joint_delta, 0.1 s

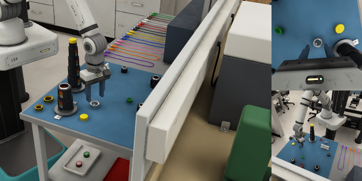R joints -8 42 105 0 32 14, 582 76 45, 0 0 -100, -10 -100 0, 51. Torso joints 544. Base. Camera 1400 -607 732, -56 64 -52, 72 69 6

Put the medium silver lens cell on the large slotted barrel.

R499511496500493485500 B500500500
